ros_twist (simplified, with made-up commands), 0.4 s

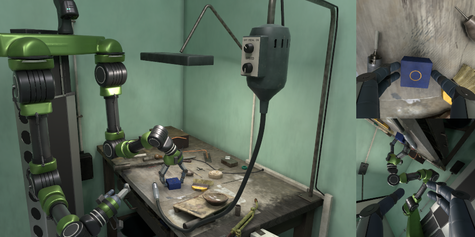R 378 -153 117, -27 96 1, -77 -21 -60, 45, tips 0 -31 145, 12 30 147, -12 31 147. L 444 165 27, 0 0 -100, 73 69 0, 63, tips 0 40 145, 12 -39 147, -12 -40 147. Base. Camera 984 -968 645, -40 88 -25, 91 42 1

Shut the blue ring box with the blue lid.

right_twist: {linear: {x: 0.000, y: 0.000, z: 0.000}, angular: {x: 0.00, y: 0.00, z: 0.00}}
right_gripper: {position: 0.046}
right_thumb: {thumb_x: 0.000, thumb_y: 0.000, thumb_z: 0.000}
right_index: {index_x: 0.000, index_y: 0.000, index_z: 0.000}
right_middle: {middle_x: 0.000, middle_y: 0.000, middle_z: 0.000}
left_twist: {linear: {x: 0.000, y: 0.000, z: 0.000}, angular: {x: 0.00, y: 0.00, z: 0.00}}
left_gripper: {position: 0.038}
left_thumb: {thumb_x: 0.000, thumb_y: -0.014, thumb_z: 0.000}
left_index: {index_x: 0.000, index_y: 0.014, index_z: 0.000}
left_middle: {middle_x: 0.000, middle_y: 0.014, middle_z: 0.000}
cmd_vel: {linear: {x: 0.000, y: 0.000}, angular: {z: 0.000}}
